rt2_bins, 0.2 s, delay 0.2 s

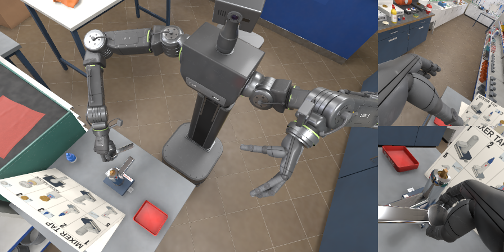R 519 -210 148, -9 19 -98, 90 44 0, 36, tips 13 13 104, 19 62 105, 4 61 105, -8 35 47, -18 35 43. L 449 255 628, 50 -68 -54, -71 -68 21, 81, tips 13 10 103, 18 -89 104, 3 -89 105, -11 -90 102, -24 -88 86. Base. Camera 654 175 1049, -45 -18 -88, -55 83 11

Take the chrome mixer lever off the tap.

0 118 118 99 128 128 112 188 128 128 128 128 128 128 128 128 128 128 128 128 128 128 128 128 128 128 128 128 128 0 128 128 128 128 128 128 128 128 128 128 128 128 128 128 128 128 128 128
